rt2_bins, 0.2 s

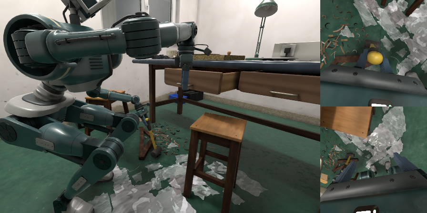R 481 6 662, 0 0 -100, 0 -100 0, 110. L 239 424 279, 49 -17 -86, -36 -93 -2, 33. Camera 439 -648 768, -9 95 -31, 100 10 1

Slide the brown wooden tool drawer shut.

0 128 128 128 128 128 128 0 128 128 144 128 128 128 255
